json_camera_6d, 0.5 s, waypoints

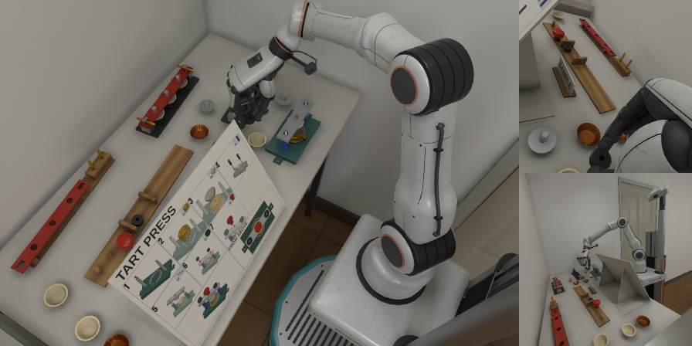R -27 -154 1121, -3 65 76, -97 16 -17, 11, tips 22 44 176, 22 89 178, 9 64 90, -14 60 80, -31 60 72. Base. Camera 973, 2 -53 -84
{"arm": {"position": [-0.027, -0.154, 1.121], "rotation": [0.231, 0.744, -0.627, -0.972, 0.155, -0.174], "gripper": 0.011, "thumb": [0.022, 0.044, 0.176], "index": [0.022, 0.089, 0.178], "middle": [0.009, 0.064, 0.090], "ring": [-0.014, 0.060, 0.080], "little": [-0.031, 0.060, 0.072]}, "base": [0.000, 0.000, 0.000]}

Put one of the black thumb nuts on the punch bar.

{"arm": {"position": [0.087, -0.205, 1.125], "rotation": [0.229, 0.742, -0.631, -0.973, 0.161, -0.163], "gripper": 0.000, "thumb": [0.023, 0.057, 0.172], "index": [0.024, 0.075, 0.174], "middle": [0.009, 0.064, 0.090], "ring": [-0.014, 0.060, 0.079], "little": [-0.031, 0.060, 0.072]}, "base": [0.000, 0.000, 0.000]}
